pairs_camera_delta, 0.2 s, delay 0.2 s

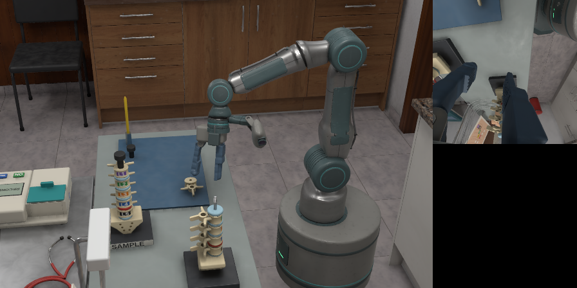R -3 93 1780, -5 98 21, 96 11 -25, 53. Base. Camera 2044, 0 -85 -53

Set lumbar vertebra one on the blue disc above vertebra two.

position x=-29 y=-9 z=+97 rotation rx=+1.8 ry=-11.5 rz=-5.7 | base forward=+0 left=+0 turn_left=+0.0
